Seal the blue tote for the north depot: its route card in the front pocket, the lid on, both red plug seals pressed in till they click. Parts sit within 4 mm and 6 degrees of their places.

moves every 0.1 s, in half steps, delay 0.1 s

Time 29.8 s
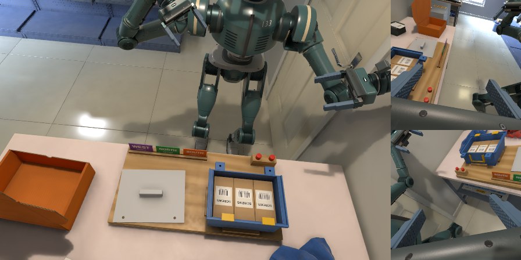C555 R504627437560555441421526444110e433661482 L601630376408538506508503600110e654671415

hold
B500499500
B501496500
B503493500
B504489500
B505486500
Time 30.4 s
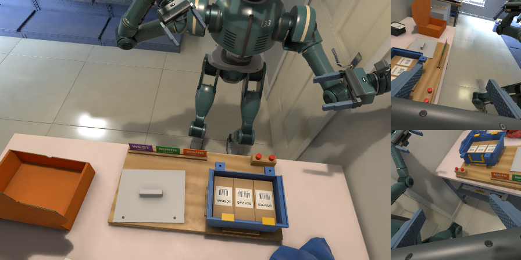C555 R502627436560555441421526444110e431661481 L600630375408538506508503600110e652671415

B505482500
B506479500
B508476500
B509474500
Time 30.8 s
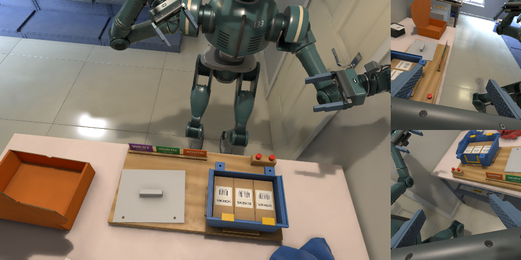C555 R494627435560555441421526444110e424661480 L592630374408538506508503600110e644671413

B509472500
B510469500
B511467500
B511466500
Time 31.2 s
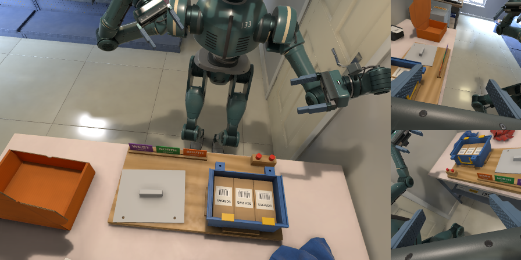C555 R481627433560555441421526444110e410661478 L579630372408538506508503600110e631671411

B512464500
B512463500
B512462500
B512462499
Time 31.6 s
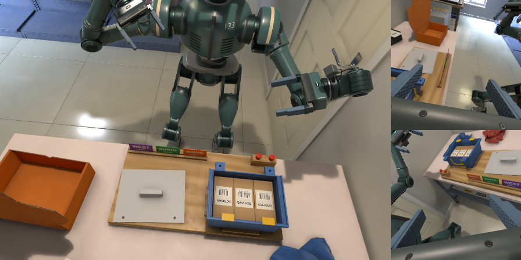C555 R465627430560555441421526444110e394661475 L562630369408538506508503600110e615671408

B512462499
B512463500
B512463500
B512464500
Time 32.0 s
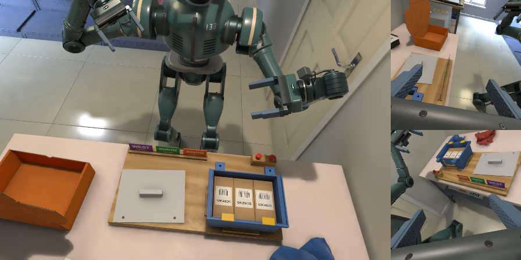C555 R447627427560555441421526444110e376661472 L544630366408538506508503600110e597671405

B512466500
B511468500
B510469500
B509471500
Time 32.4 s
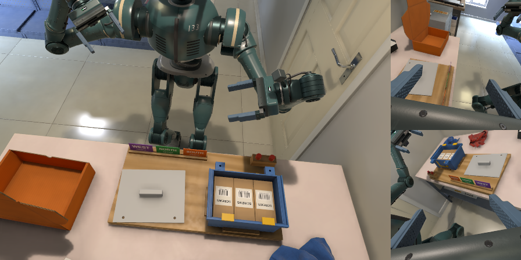C555 R431627424560555441421526444110e360661469 L528630363408538506508503600110e581671402

B508474500
B507477500
B507480500
B506483500
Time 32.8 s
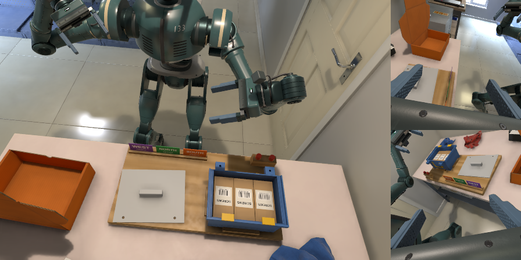C555 R418627422560555441421526444110e346661467 L515630361408538506508503600110e567671400

B505486500
B503489500
B502493500
B501497500
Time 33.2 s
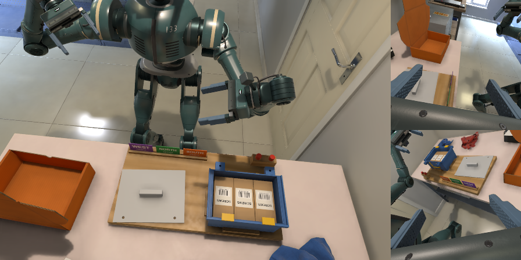C555 R412627421560555441421526444110e341661466 L509630360408538506508503600110e562671399

hold
hold
hold
hold
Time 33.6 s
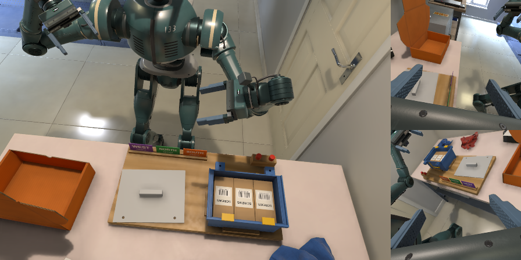C555 R411627421560555441421526444110e341661466 L509630359408538506508503600110e561671399

L498506500500500498460
L494514501500500498460e514504509
L487532503499500496460e530506521
L481552504500500492460e540508531
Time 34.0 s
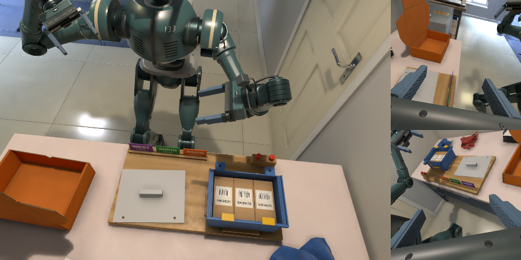C555 R411627421560555441421526444110e341661466 L508633359408539506508503600091e562671399

L474570505501500488460e544506534
L470582506501500486460e528516531
L468588505501500486460
L466590505499500484500
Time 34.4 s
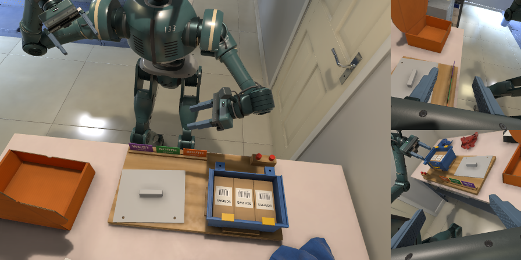C555 R411627421560555441421526444110e341661466 L502649361412548506508502600055e570674406

L466590507499500484500
L466588505501500484500
L466588505501500486500
L468584505499500487500
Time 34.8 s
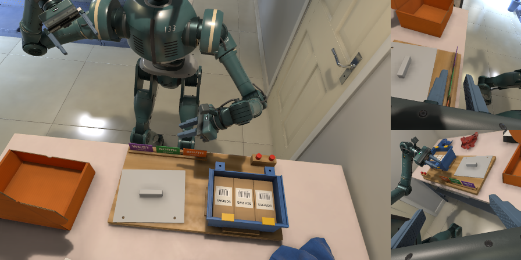C555 R411627421560555441421526444110e341661466 L494669362419558507508500600029e570680410

L470574506500500490500
L471562502502500492500
L475548501e484524509
L481536502
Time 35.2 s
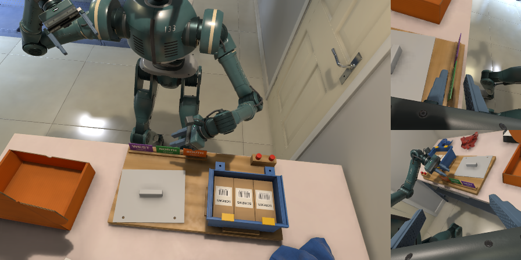C555 R411627421560555441421526444110e341661466 L487685363423564507509499600029e567685413

L489522502
L494512501
hold
hold
